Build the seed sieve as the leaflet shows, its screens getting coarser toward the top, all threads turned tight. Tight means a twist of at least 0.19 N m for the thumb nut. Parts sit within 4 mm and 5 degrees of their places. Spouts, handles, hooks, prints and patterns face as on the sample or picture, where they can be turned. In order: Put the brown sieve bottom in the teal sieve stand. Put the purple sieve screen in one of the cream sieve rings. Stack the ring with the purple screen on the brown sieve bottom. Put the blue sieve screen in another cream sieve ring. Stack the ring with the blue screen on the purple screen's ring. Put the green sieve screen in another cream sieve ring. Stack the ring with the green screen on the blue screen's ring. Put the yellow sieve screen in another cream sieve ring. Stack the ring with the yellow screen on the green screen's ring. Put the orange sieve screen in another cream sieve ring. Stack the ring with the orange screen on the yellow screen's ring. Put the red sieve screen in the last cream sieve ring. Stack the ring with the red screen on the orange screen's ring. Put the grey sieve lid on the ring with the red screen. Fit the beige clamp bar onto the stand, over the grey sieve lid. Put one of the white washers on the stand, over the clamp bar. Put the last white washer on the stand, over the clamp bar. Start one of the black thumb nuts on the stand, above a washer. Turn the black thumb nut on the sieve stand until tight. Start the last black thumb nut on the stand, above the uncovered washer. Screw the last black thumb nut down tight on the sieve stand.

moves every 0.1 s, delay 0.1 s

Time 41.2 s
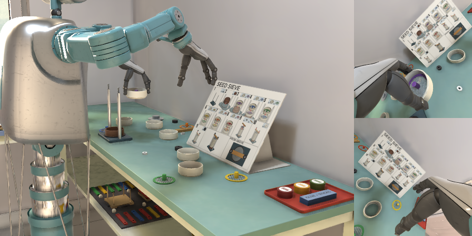C512 R517543588500600500588500548096t515488623i521606624m504606625e459512516 L459560684500600499411500455084t515501625i524401626m506403626e414504743

L505466502
L504475502
L502486501e498490499
Le499493499
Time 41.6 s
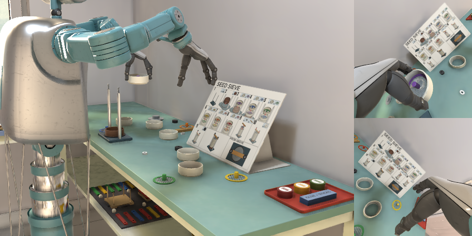C512 R517543588500600500588500548096t515488623i521606624m504606625e459512516 L461549685500600499410500456084t515501625i524401626m506403626e412498743

hold
hold
hold
B499503505
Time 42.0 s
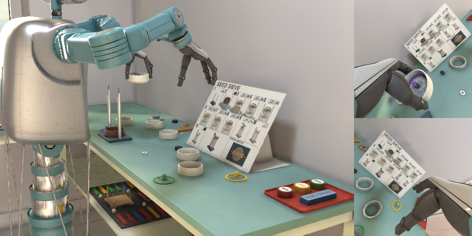C512 R517543588500600500588500548096t515488623i521606624m504606625e459512516 L461548685500600499410500456084t515501625i524401626m506403626e412497743

B496512518
B492524535
L498500503500500500500 B488535550
B485541559
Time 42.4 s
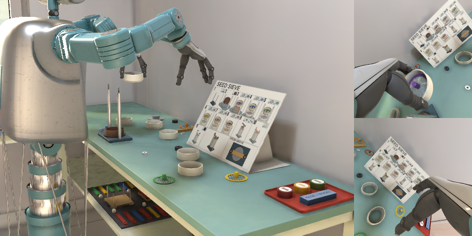C512 R513543608500600500583500556096t515488623i521606624m504606625e462512530 L448549698500600500415500448084t515501625i524401626m506403626e394497752

B485541560
B487536553
B490527540
B494515522
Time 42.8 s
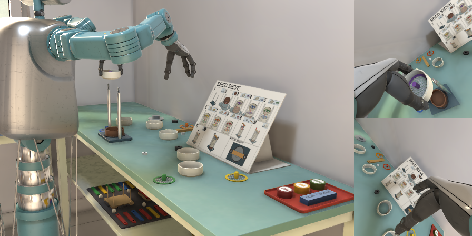C512 R502542638500600500573500568096t515488623i521606624m504606625e464512551 L424549718501600499423500436084t515501625i524401626m506403626e367497762

hold
hold
hold
L499500501
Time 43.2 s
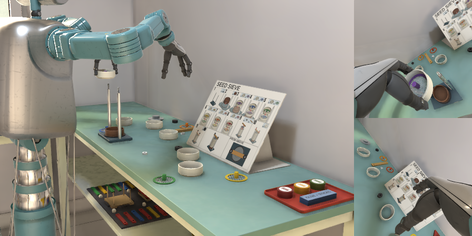C512 R501543642500600500572500569096t515488623i521606624m504606625e464512557 L421549720500600500425500434084t515501625i524401626m506403626e359497763

hold
hold
hold
hold
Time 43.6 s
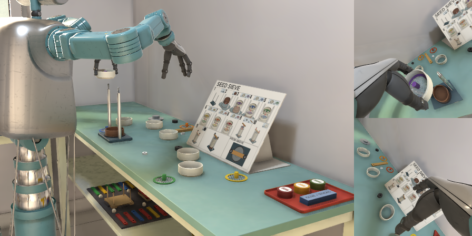C512 R500543642500600500572500569096t515488623i521606624m504606625e464512557 L421549720500600500425500434084t515501625i524401626m506403626e358497764

hold
L501508501
L503519502500501500500
L505533504500503500500
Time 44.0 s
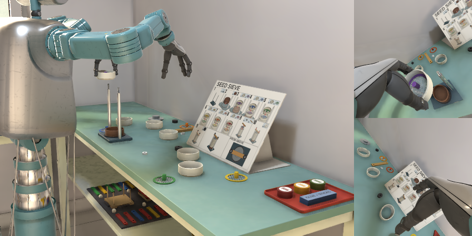C512 R500543642500600500572500569096t515488623i521606624m504606625e463512557 L421552721500600500424500435084t515501625i524401626m506403626e359499764

L506543505500505500500
L506549505500506500500e499529504
L506552505500507500500e498529503
L507553505500508499500e497530502
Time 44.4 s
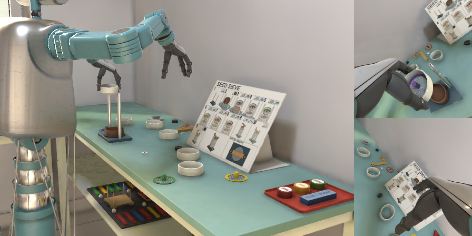C512 R500543642500600500572500569096t515488623i521606624m504606625e463512557 L424572723500600500419499441084t515501625i524401626m506403626e359511765

L507553506500508499500t501489501i498506501m500507500e496530501
L507552506500507500500e498528499
L506549506500506500500e498527498
L505543504500505499500e499524497
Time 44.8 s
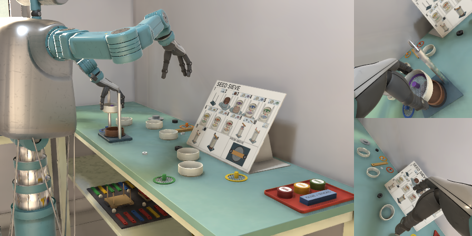C512 R500543642500600500572500569096t515488623i521606624m504606625e463512557 L427594725500600500413499450083t516501625i523402626m506404626e358523765

L504535503500503499500
L503526502
L501518501
L500510500
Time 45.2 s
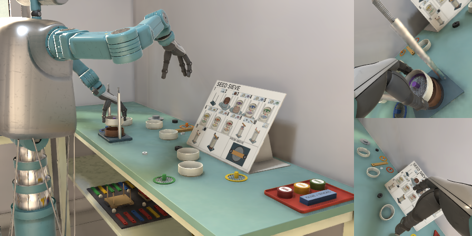C512 R500543642500600500572500569096t515488623i521606624m504606625e463512557 L428606726500600500412500453083t516501625i523402626m506404626e358531764

hold
hold
Lt499488501i500504501
hold
L501501500
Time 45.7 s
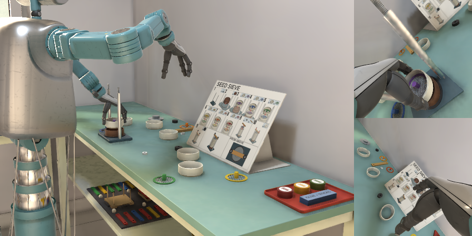C512 R500543642500600500572500569096t515488623i521606624m504606625e463512557 L428607726500600500412500452083t515501625i523402626m506404626e358531763

L502503499
L501504498
L500504499
L500505500
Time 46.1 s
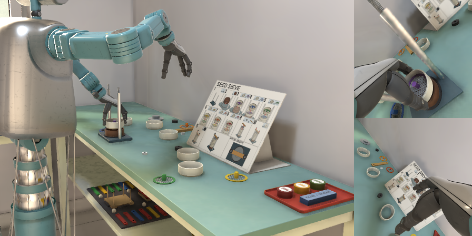C512 R500543642500600500572500569096t515488623i521606624m504606625e463512557 L428608725500600500412500452083t515501625i523401626m506404626e358532763

L500505500
L500505500
L500506500
L500505500
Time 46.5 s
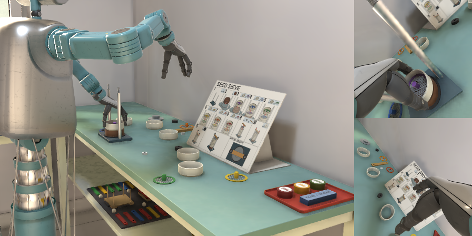C512 R500543642500600500572500569096t515488623i521606624m504606625e463512557 L428610726500600500412500452083t515501625i523401626m506404626e358533763

hold
hold
Lt500491501i500504501m501505500
L500499500t500497500i500501500m500502500
Lt500501500i500499500m500499500
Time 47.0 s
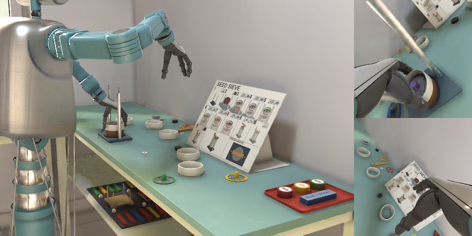C512 R500543642500600500572500569096t515488623i521606624m504606625e463512557 L428611726500600500412500452083t515501625i523401626m506403626e358534762

Lt500501500m500499500
L500499500t500502501i500498500m500498500
L500497500t500502500i500499499m500497500
L500493500t500506499i500498499m500493500
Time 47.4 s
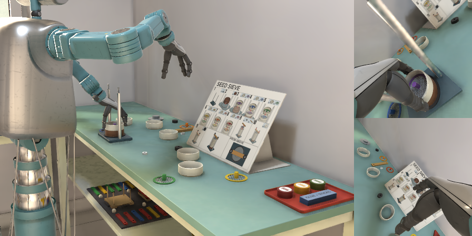C512 R500543642500600500572500569096t515488623i521606624m504606625e463512557 L428611726500600500412500452089t515505625i524399626m506402626e358534762

L500488500500500501500t501507498i500496499m500493500e502489502
L500483500t501507498i500493498
L500482500t500504499i500494498
L500488500
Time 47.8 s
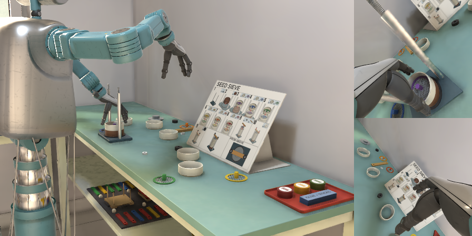C512 R500543642500600500572500569096t515488623i521606624m504606625e463512557 L428606726500600500412500452096t515511623i524398626m506395626e359531763

hold
hold
hold
L501489501t500496501i500506501m500502499
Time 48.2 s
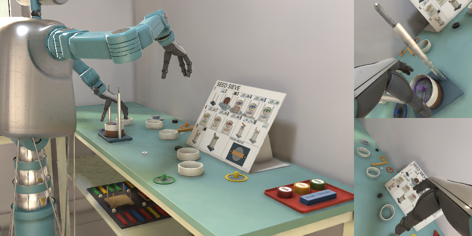C512 R500543642500600500572500569096t515488623i521606624m504606625e463512557 L428603726500600500412500452096t515512623i524395624m506394626e359529764

L502476502t500490501i500512501m500508499
L508463506t500487502i500514501m500511500e501475504
L516458513500499499500t500487501i500512500m500512500e502470503
L525462523500498500500i500511500m500512500e503473501
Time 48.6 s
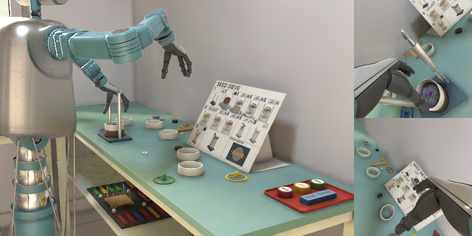C512 R500543642500600500572500569096t515488623i521606624m504606625e463512557 L432590728500600500412500452079t515501626i523409626m506405625e359520765

L530470532500497500500i500511500m500512500e504480499
L529481542500497500500t500498498i500512500m500512500e501488500
L521491548500497500500t500493499i500511500m500512500e496494502
L502498550500496500500t500490500i500505500m500511500e482498508
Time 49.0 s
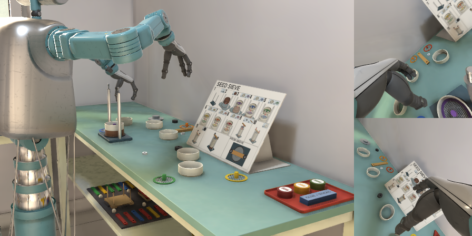C512 R500543642500600500572500569096t515488623i521606624m504606625e463512557 L442581742500600500414500449061t515495625i523421626m506418625e359514765

L481502546501496499500t500489500i500504500m500505500e470499512
L462506535501496499500t500489500m500504500e460500514
L452509523500496500500t500498500i500503500
L451519512500496500500t500500499i500501500
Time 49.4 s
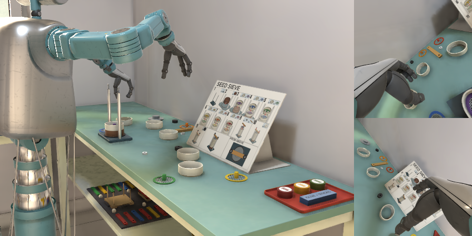C512 R500543642500600500572500570096t515488623i521606624m504606625e463512557 L433582759500600500417500444042t515483625i523426626m506426625e348514769

L455530506500496500500t500501500
L465542502500497500500t500494499i500502499m500502499
L477547501500497500500t500498500i500499500m501500500e488523499
L487546500t500498500i500501500m500501500
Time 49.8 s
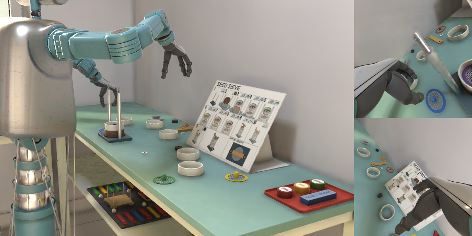C512 R500543642500600500572500569096t515488623i521606624m504606625e463512557 L415598762501600500420501439037t515481624i523428625m506428625e332523772

L494539499500498501500t500499500i500498500m500499500
L497530500m500499500
L499521500
L500511500
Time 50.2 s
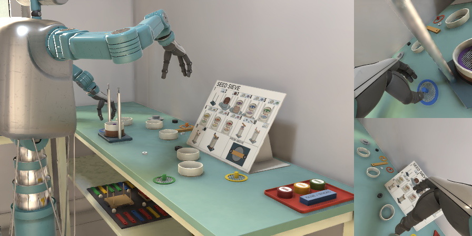C512 R500543642500600500572500569096t515488623i521606624m504606625e463512557 L413612762500600500422500438038t515480624i523427625m506427625e333530770

hold
L500500500
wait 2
L500508501t500495500i500505500m500505500
L500517501t500490500i500510500m500511500
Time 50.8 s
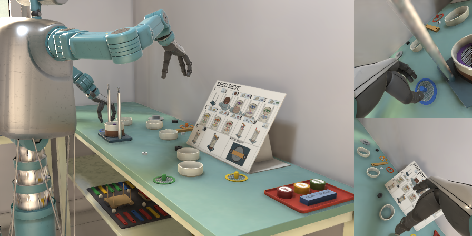C512 R500543642500600500572500569096t515488623i521606624m504606625e463512557 L413613762500600500422500438038t515480624i523427625m506427625e333531770

L500521501t500489500i500511500m500511500e504509497
L500518501t500490500i500511500m500512500e504508497
L500514500t500491500i500504500m500505500e503507498
L500509500500500499500t500498500i500504500m500505500e501505499
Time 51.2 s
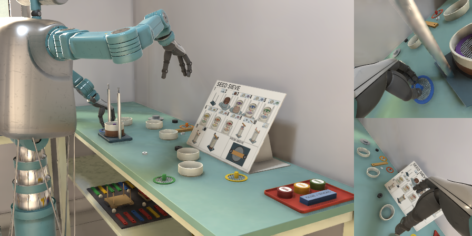C512 R500543642500600500572500569096t515488623i521606624m504606625e463512557 L413621762500600500422500438014t516468624i524439625m507439625e335535769

L500504500t500497500i500503500
Lt500501500i500501500m500501500
Lt500496499i500501499m500502499
Lt500495498
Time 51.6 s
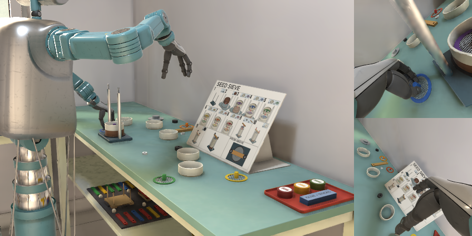C512 R500543642500600500572500569096t515488623i521606624m504606625e463512557 L413622762501600500422501438010t516466624i524441625m507442625e335536769

Li500501499
Lt500495499i500502500m500502499
Lt500495499i499503500m500503499
hold
Lt500494499i499504499m499504499
L500499500
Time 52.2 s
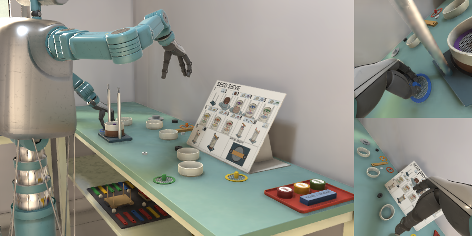C512 R500543642500600500572500569096t515488623i521606624m504606625e464512557 L413622762501600500422501438008t516465624i523441625m507442625e335536769

L500497500
L500492500i500503499
L500487500
L499482504
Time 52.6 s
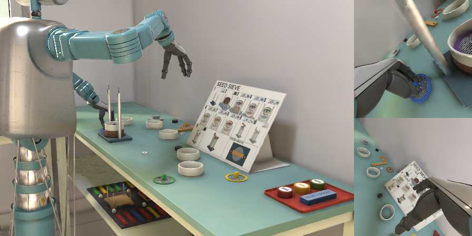C512 R500543642500600500572500569096t515488623i521606624m504606625e463512557 L413621762501600500422500438007t516465624i523442625m506443625e335535769

L499478511
L499474520500496500500
L500470529500492500500
L503469534500488500500e499479504
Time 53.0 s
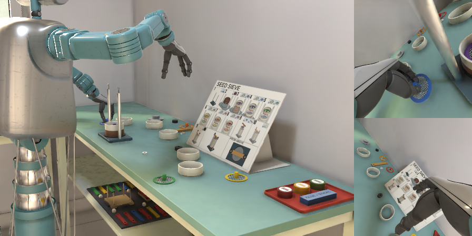C512 R500543642500600500572500569096t515488623i521606624m504606625e463512557 L413611768501600500424501435007t516465624i524442625m506443625e330528771

L508469537500485500500
L515474536500483501500
L522484534500483501500
L527499530500484500500
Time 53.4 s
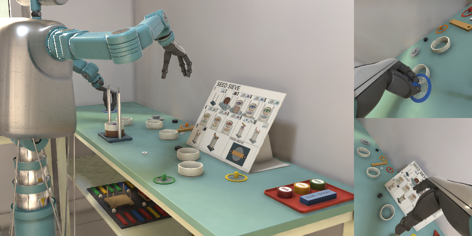C512 R500543642500600500572500569096t515488623i521606624m504606625e463512557 L417599783500600500440500420007t516464624i524442625m506443625e336522771

L528514525500485500500
L524524520500487500500t500493498i499503499e537515488
L519526515501490500500t500492497i499504499m500504498
L513523510501493499500
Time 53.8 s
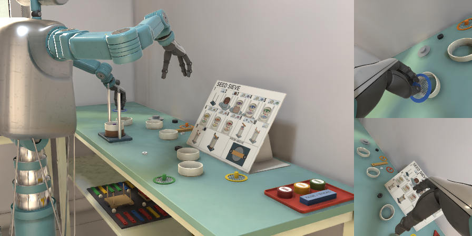C512 R500543642500600500572500569096t515488623i521606624m504606625e463512557 L428605793500600499457499410007t516464624i524442625m506443625e351528767

L508518506501495499500m500505498
L505511504t500493498m500504499
Lt500495499
hold
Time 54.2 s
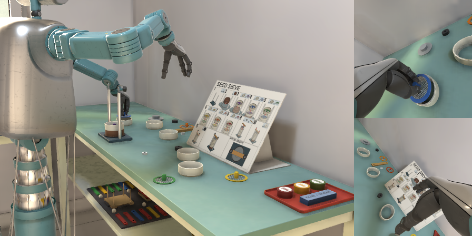C512 R500543642500600500572500569096t515488623i521606624m504606625e463512557 L431611795500600500463500407006t515464624i524442625m506443625e355532764

Li500503499
Lt500493498
L500501500
L499503500
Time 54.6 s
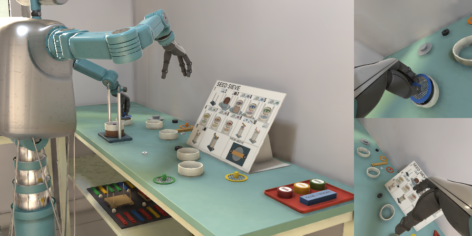C512 R500543642500600500572500569096t515488623i521606624m504606625e463512557 L431611795500600500463500407007t515465624i524443625m506443626e355532764

L499505500
L499505500
L500505500
L500505500
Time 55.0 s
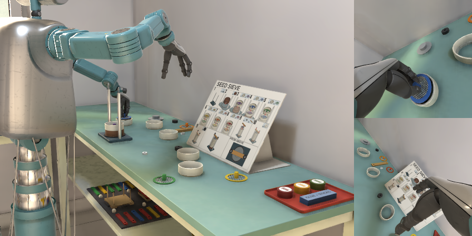C512 R500543642500600500572500569096t515488623i521606624m504606625e463512557 L431613795500600500463500407007t515465624i524443625m506443626e355533764

L500506499
L500509499
L500512500
L500513500
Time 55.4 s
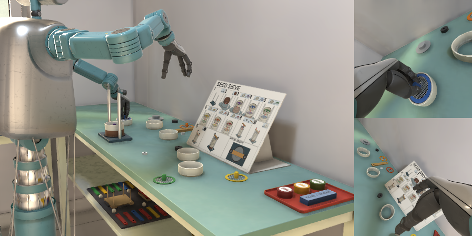C512 R500543642500600500572500569096t515488623i521606624m504606625e463512557 L431616795500600500463500407007t515465624i524443625m506443626e356536763

L500512500
L500508500
hold
hold
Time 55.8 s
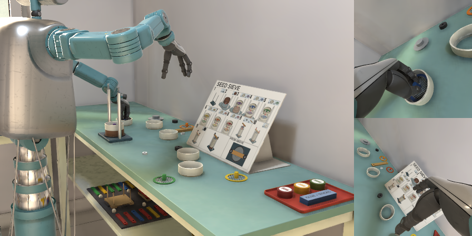C512 R500543642500600500572500569096t515488623i521606624m504606625e463512557 L431620795500600500463500407007t515465624i524443625m506443626e357538762

L500500500500500501500t500495499m500502499
Lt500498500i500501500m500501500
L500499500t500501500i500499500m500499500
L500498500t500501500i500498500m500499500
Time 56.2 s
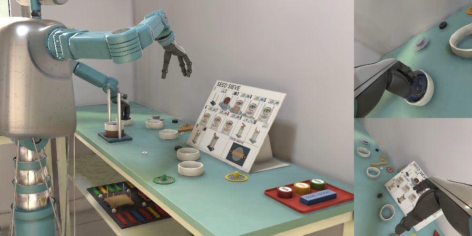C512 R500543642500600500572500569096t515488623i521606624m504606625e463512557 L431620795500600500463500407008t515465625i524443625m506443626e357537762

L500494500t500502500i500498500m500498500
L500489501t500502500i500497500m500497500
L499485501t500506500i500494500m500493500e497488505
L500485500t500510500i500489500m500488500
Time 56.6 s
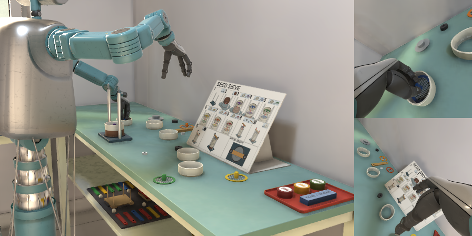C512 R500543642500600500572500569096t515488623i521606624m504606625e463512557 L431617795500600500463500407012t515468625i524440625m506440626e357536762

L500489500t500514499i500486500m500485499
hold
Lt500506500m500494500
hold
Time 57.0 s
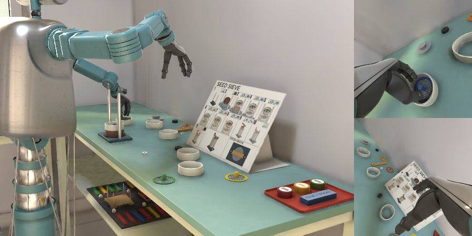C512 R500543642500600500572500569096t515488623i521606624m504606625e463512557 L431613795500600500463500407040t515481624i524426625m506426625e356533764

hold
Lt500504500i500495500m500496500
L500499500500500499500t500510500i500490500m500490500
Lt500515500i500485500m500485500
L500501500t500518500i500483500m500483500
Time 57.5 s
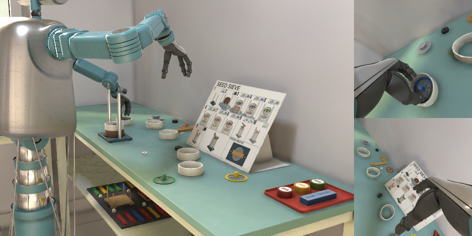C512 R500543642500600500572500569096t515488623i521606624m504606625e463512557 L431613795500600500463500407059t515490625i524416625m506416626e355533764

L501503499t500519500i500482500m500482500
L501506499t500517498i499485499m500483499
L501512499
L500517500i500495499
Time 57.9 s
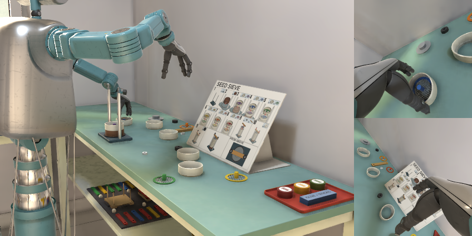C512 R500543642500600500572500569096t515488623i521606624m504606625e463512557 L431616795500600500463500407096t515510624i524396625m506396625e356534763

L500516500m500498500
L500511500i500499500
hold
hold
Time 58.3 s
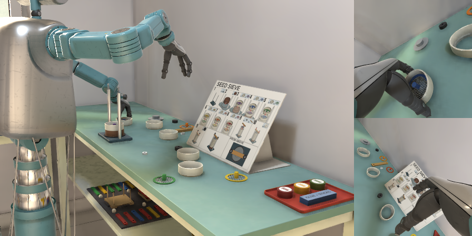C512 R500543642500600500572500569096t515488623i521606624m504606625e463512557 L431621795500600500463500407096t515512623i524394624m506393625e357537762

L500500500
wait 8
Lt500494501i500502500m500502500
L500501500t500490501i500507501m500508500
Lt500490501i500512501m500512500
L500500500t500492500i500512500m500512500
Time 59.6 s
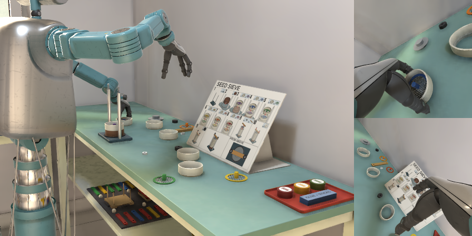C512 R500543642500600500572500569096t515488623i521606624m504606625e463512557 L431621795500600500463500407088t515504624i524401625m506400625e358538761

Lt500494500i500505500m500505500
L500499500t500496501i500500501m500501500
L500497500t500491501i500502501m500502500
L500494500t500487501i500507501m500506500
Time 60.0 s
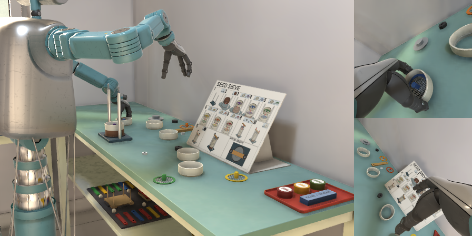C512 R500543642500600500572500569096t515488623i521606624m504606625e463512557 L431621795500600500463500407084t515502624i524403625m506403625e358538761

L500489500t500484501i499509501m500508500
L501483500
L503476496e498484507
L507471490500501500500
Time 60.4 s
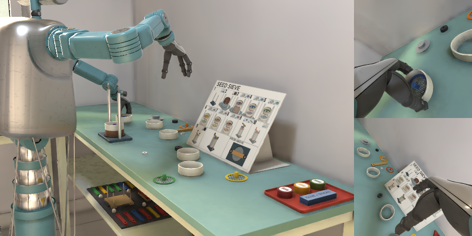C512 R500543642500600500572500569096t515488623i521606624m504606625e463512557 L431614794501600500463501407082t515501624i524405626m506404625e356533764

L514468480499505501500t501484501
L520467469499508501500
L524469461500510500500
L524473458500512500500e512484497
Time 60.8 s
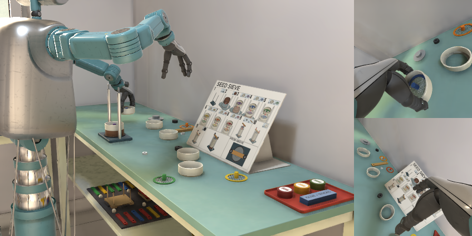C512 R500543642500600500572500569096t515488623i521606624m504606625e463512557 L438602785500600500455500410081t515501624i524406626m506404625e357528765

L522476455500513500500e513485496
L520477453500513500500e513487495
L515478451500514500500e511489496
L511479449499515500500e509488496
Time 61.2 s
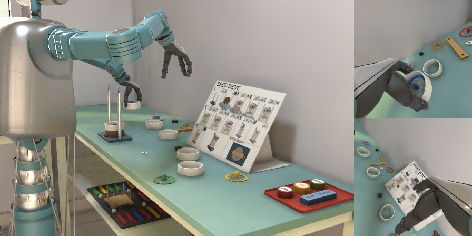C512 R500543642500600500572500569096t515488623i521606624m504606625e463512557 L446592766500600500440501420080t515500624i524406626m506404625e362522763

L503483448499514500500e507490497
L496486448500514500500e504492498
L485494449500514501500e499496501
L476501453499513500500e495500503
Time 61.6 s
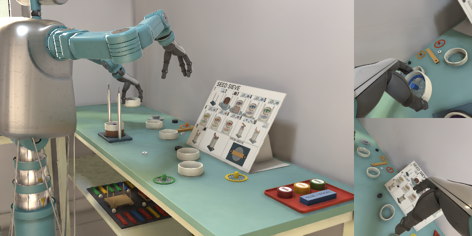C512 R500543642500600500572500569096t515488623i521606624m504606625e463512557 L445585741500600500423500437080t515500624i524406626m506404625e365518762

L468513461499512500500e490506505
L466521470500510500500
L469525479500508501500
L476526486499506501500
